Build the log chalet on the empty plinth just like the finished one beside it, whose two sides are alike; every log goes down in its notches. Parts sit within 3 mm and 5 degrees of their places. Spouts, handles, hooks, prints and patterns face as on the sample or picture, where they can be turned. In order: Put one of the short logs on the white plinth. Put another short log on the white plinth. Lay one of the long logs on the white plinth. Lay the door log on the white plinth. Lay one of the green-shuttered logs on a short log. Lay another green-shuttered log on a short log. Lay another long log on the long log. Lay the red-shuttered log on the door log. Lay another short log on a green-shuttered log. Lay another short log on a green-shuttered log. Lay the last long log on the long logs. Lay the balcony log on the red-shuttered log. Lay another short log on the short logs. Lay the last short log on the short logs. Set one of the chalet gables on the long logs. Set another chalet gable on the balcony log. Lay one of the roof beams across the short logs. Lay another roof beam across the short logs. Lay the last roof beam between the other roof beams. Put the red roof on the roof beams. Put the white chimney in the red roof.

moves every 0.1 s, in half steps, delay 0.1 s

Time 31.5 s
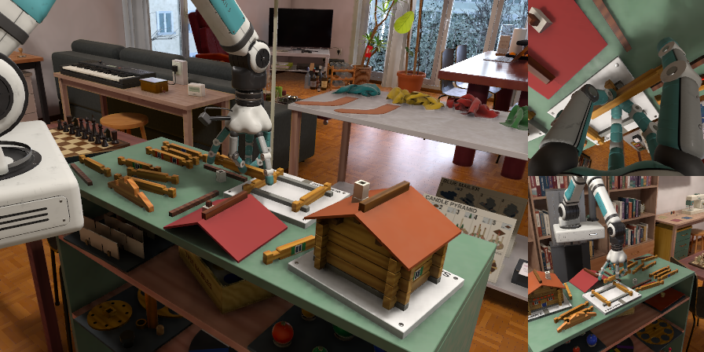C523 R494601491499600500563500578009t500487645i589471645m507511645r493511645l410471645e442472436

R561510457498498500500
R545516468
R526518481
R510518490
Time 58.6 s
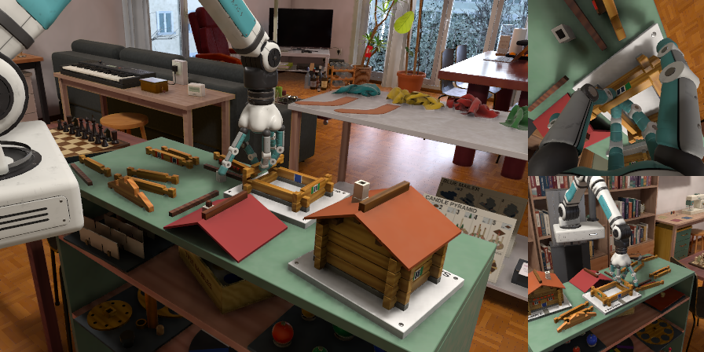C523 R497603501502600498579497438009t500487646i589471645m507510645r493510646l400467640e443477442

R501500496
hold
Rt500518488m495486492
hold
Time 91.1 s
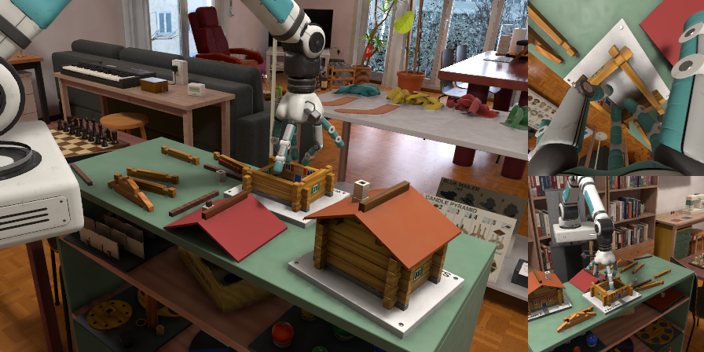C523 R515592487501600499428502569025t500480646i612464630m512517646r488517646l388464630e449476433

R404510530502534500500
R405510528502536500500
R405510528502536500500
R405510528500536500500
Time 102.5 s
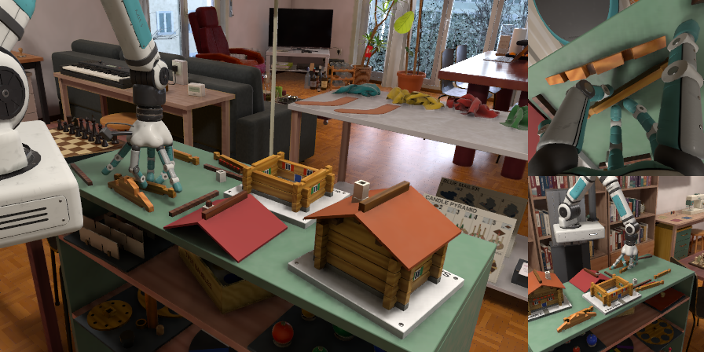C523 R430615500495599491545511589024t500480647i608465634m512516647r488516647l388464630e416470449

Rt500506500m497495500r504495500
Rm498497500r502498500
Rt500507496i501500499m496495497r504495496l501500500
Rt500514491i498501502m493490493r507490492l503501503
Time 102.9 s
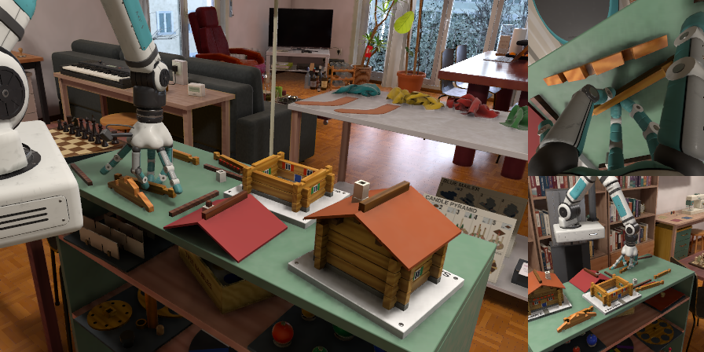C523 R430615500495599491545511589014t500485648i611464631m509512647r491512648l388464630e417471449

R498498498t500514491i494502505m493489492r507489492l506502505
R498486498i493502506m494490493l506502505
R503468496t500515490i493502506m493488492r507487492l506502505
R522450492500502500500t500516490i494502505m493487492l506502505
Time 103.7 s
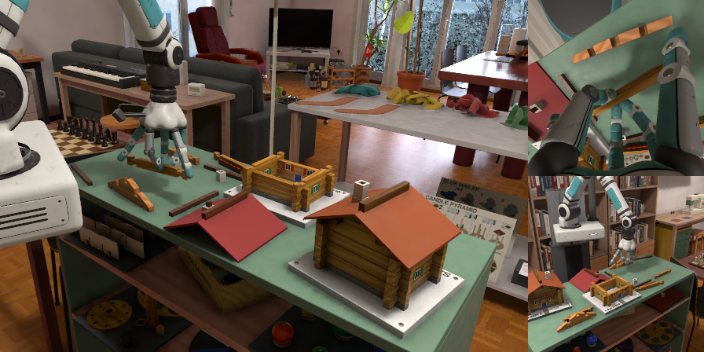C523 R445601496495600492548509587010t500487646i600468640m507511646r493511646l401468640e420464438

R603480475502508498500m494488493r505487492l504501502
R603480473500508498500t500515490m495489493r505488492l506502503
R603480473500508498500t500515491r504488493l506502503
R605480476502506498500t500514491l505502503
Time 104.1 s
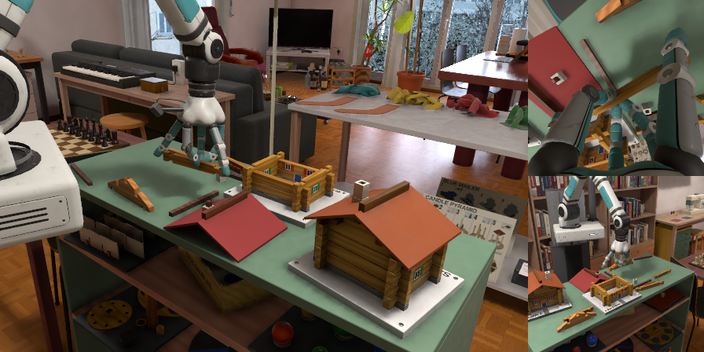C523 R465597492495600493553508584010t500487646i599468640m507511646r493511646l405469642e426464435

R603480473502506498500m496489493l505502502
R603480473503508496500
R603482473501508496500
R599484475501508496500t500516490
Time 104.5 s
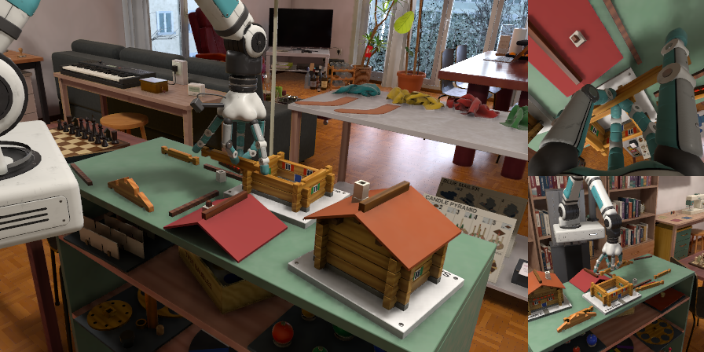C523 R490592485496600495558506581010t500487646i599468640m507511645r493510646l411471645e437467431

R590488477502506498500
R571498481502504498500
R552508486500504498500m495488493r504487493
R530516492
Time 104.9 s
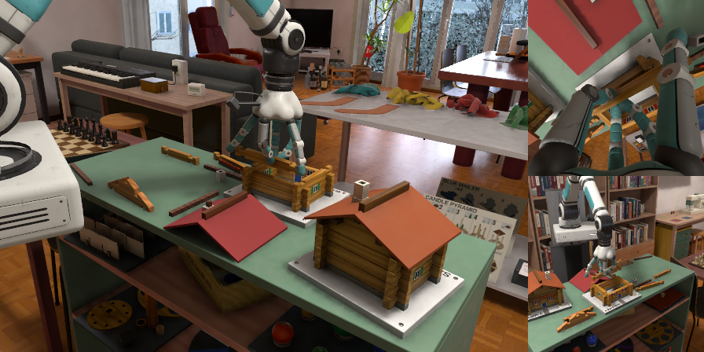C523 R505591482497600497561505579010t500487646i599468640m507511645r493510646l411471645e443470430

R513518494
hold
hold
Rm496488494
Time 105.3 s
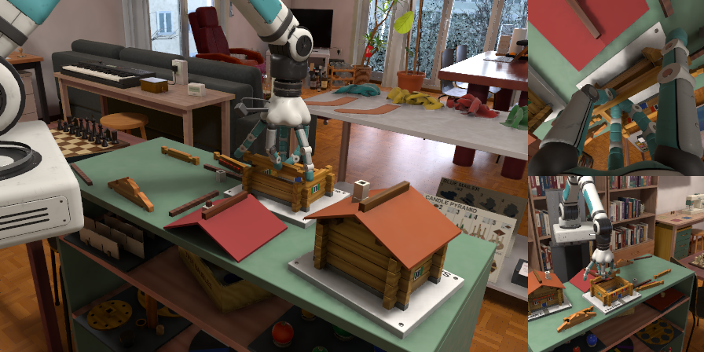C523 R508593481497600496562505579010t500487646i599468640m507511645r493510646l411471645e446472431

hold
R500502498
R500504498500498500500
R500508498498496500500m497488493r503487493
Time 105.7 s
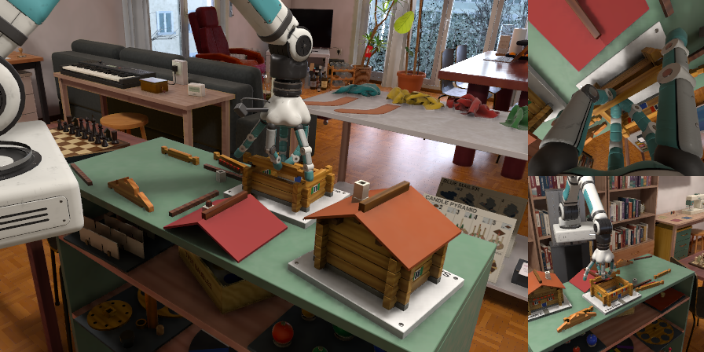C523 R509594481497600496561505579010t500487646i599468640m507511646r493510646l411471645e446472431

R500512498
R498514498498500500500t500515491r502488494
R498516498m498489494
R498516498t500511493m498492495r502491495
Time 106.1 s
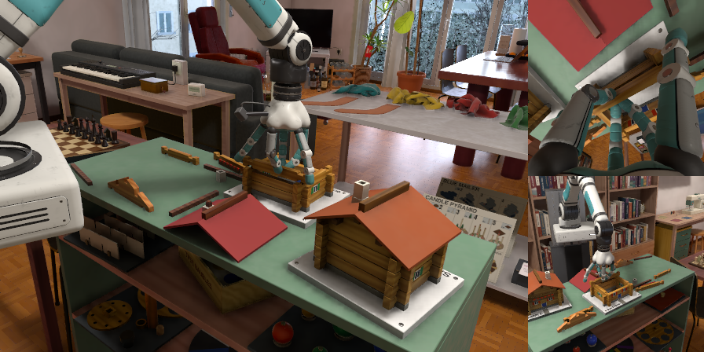C523 R509596481497600495560506580010t500487646i599468640m507510646r492510646l411471645e447473432

R498512498t500504498i501500500m499497499r501497499
R498506498t500499500m500501500r500501500
hold
Rm501501500r499501500
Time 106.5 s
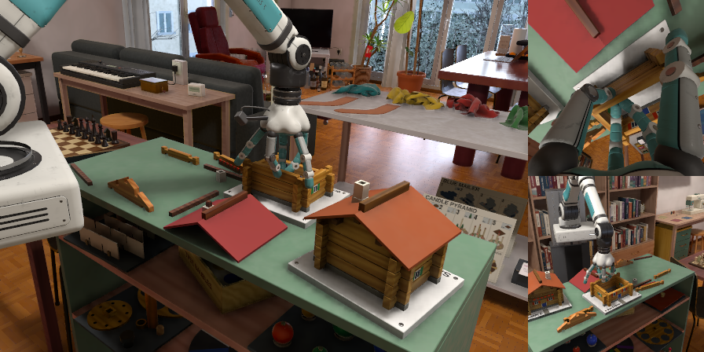C523 R508598481497600495560506580013t500485647i600468640m507512646r492512646l411471645e448474433

Rt500500499i499500501
Rt500497500i501500500m503502500r497503500l497499499
Rt500493500i505498496m505506500r495506500l490497495
Rt500493500i507498495l487496492
Rt500496500i505498496l487496492
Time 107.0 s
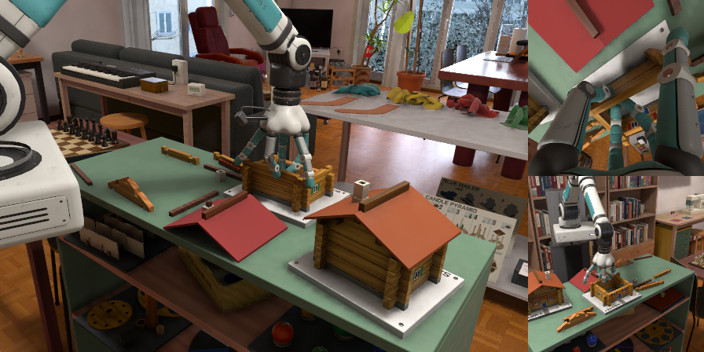C523 R508598482497600495560506580025t500479647i601467639m511516646r488516646l404469641e448475433

Ri510497491l488496492
R500486498i508497493l492497494
R498472500500496500500t500498500m502502500r499502500l493497494
R489470514500486500500t500495500i506498495m504504500r497505500l494498495
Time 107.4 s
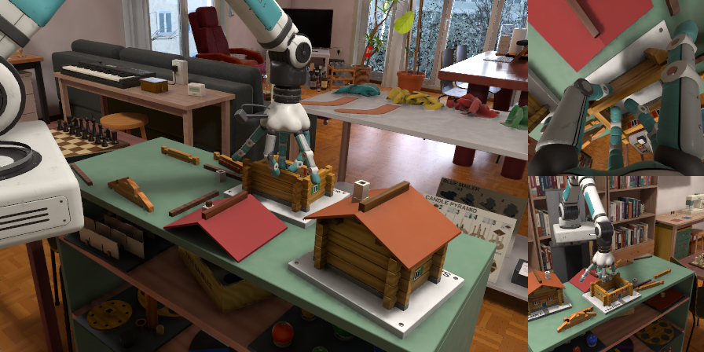C523 R509596482497600495560506580029t500478647i607465635m513518646r487518646l393465634e447474433

R480478531500476500500i506498494
R479488535500470500500i504499496
R482496529502466500500
R483498523502462500500
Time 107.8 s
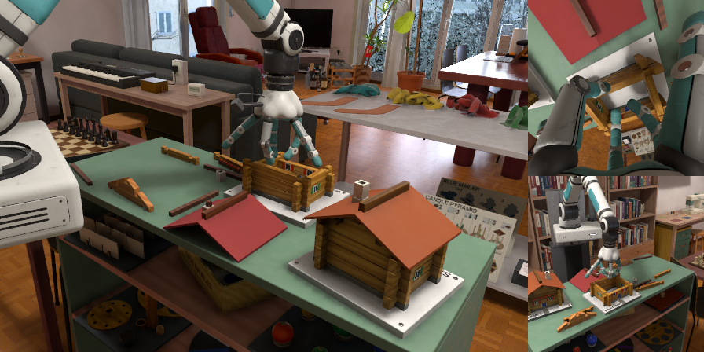C523 R505592488498600494544506590039t500473647i612464630m516522646r484522646l388464629e444473434

R486498522502462500500
R485500524502462500500
R485502524500464500500
R486500522500464498500
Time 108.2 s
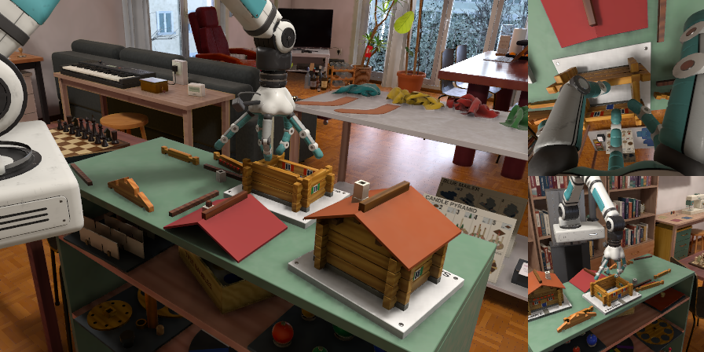C523 R501592494500600495513505599039t500473647i612463629m517522646r484523647l388464629e442473437

R484500521502462498500
R484500521502462500500
R486500522502464500500
R486500522500464500500
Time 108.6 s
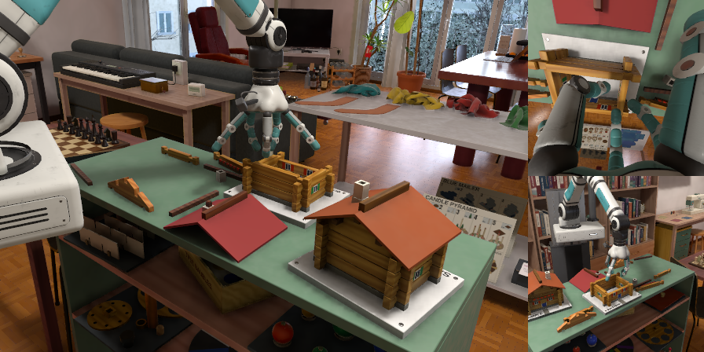C523 R498591500502600496485504599039t500473647i612463629m517522646r484523647l388464629e441473439

R486500522500464500500
R485500524502464500500
R483502523502464500500
R484502521502462500500
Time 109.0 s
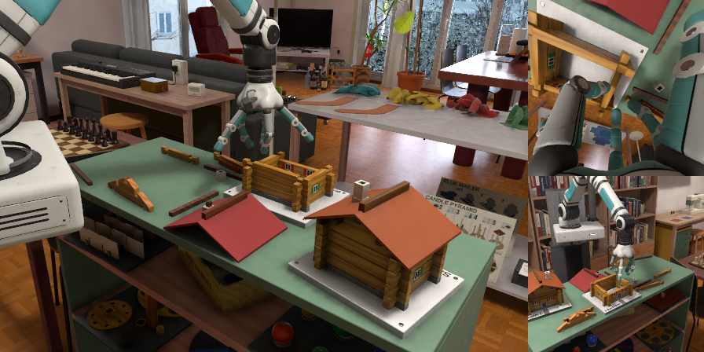C523 R495591505503600497459504591039t500473647i612463629m517522646r484523647l388464629e439474441

R486500522500462500500
R486500522500464500500
R486500522502464502500
R486500522502464502500
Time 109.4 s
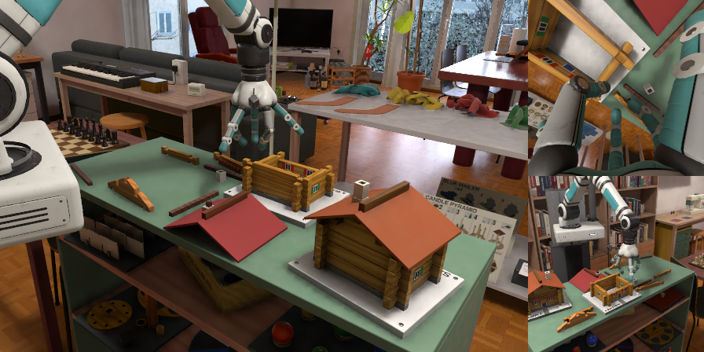C523 R492592510503600498437504578039t500473647i612463629m517522646r484523647l388464629e438475443

R486500522500464500500
R483500523500462500500
R486500522502462500500
R486502522502464500500
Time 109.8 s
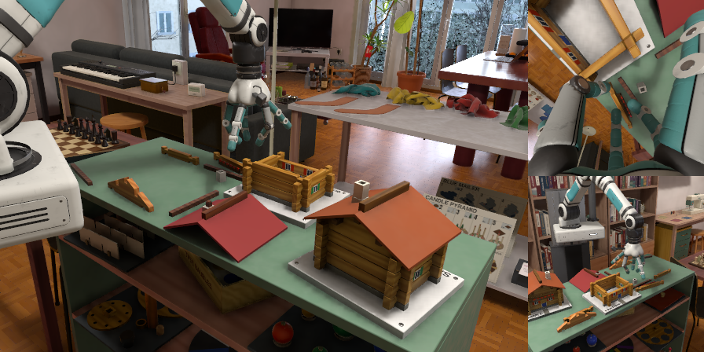C523 R489591516503600499416503554039t500473647i612463629m517522646r484523647l388464629e437476446

R486502522502464500500
R485500524500464502500
R485500524500464502500
R484500521502462500500
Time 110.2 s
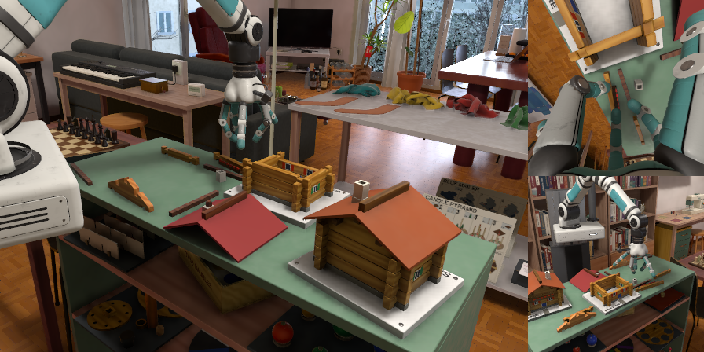C523 R486591522502600499404502529039t500473647i612463629m517522646r484523647l388464629e436478449

R484500521502462500500
R486500522500464500500
R486504522500464500500
R486506522500464500500
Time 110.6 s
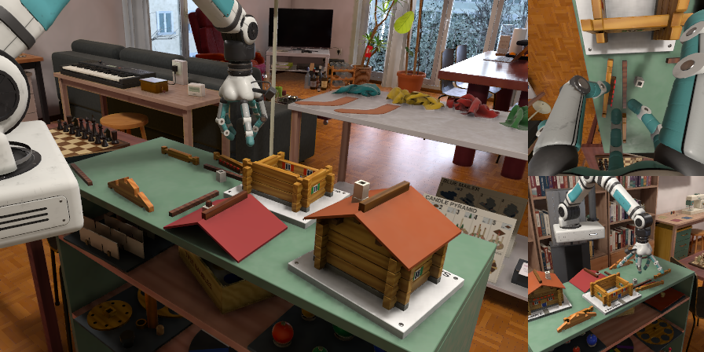C523 R483592527502600500400502501039t500473647i612463629m517522646r484523647l388464629e435480451

R486508522500464502500
R488510520500462502500
R486512520502462500500
R486516518502464500500
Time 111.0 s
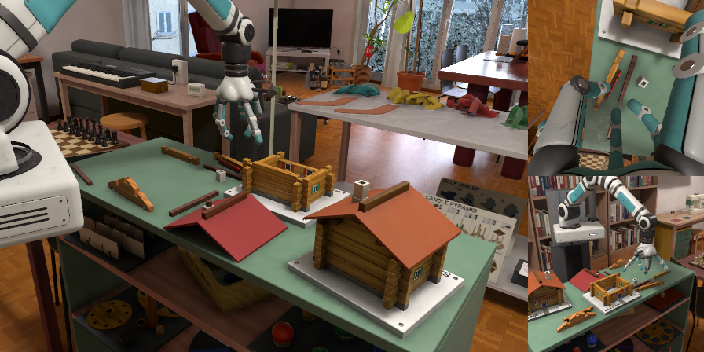C523 R480593532501600500403501476039t500473647i612463629m517522646r484523647l388464629e435483454

R489518516500464500500
R491522513500464500500
R492526511500464502500
R493528507500466502500
